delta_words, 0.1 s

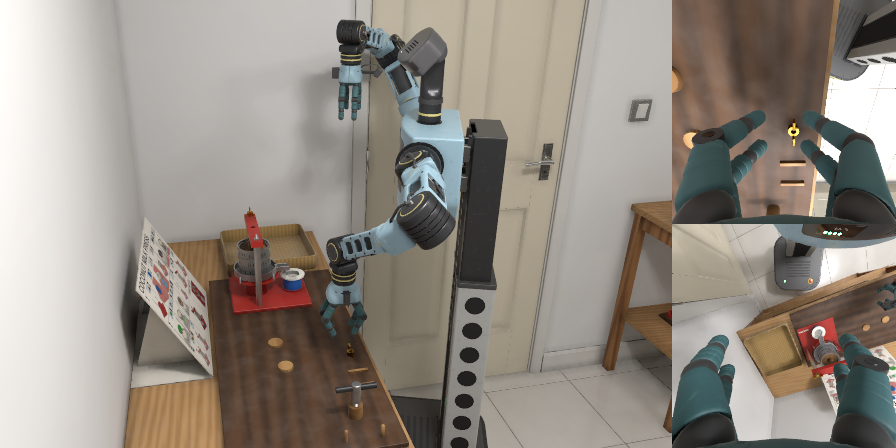R 45 441 1837, 0 100 0, -13 0 -99, 112, tips 19 -66 131, 19 66 131, -19 66 131, -19 -66 131. L 25 888 1376, -1 100 1, 98 0 20, 38, tips 19 27 131, 19 -27 131, -19 -27 131, -19 27 131. Base. Camera 967, 0 40 92, 100 -1 0

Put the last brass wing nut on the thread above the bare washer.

R right 0 L right 19 down 20 near 25 ccw 1 open 1t500500500i500499500m500500500r500501500
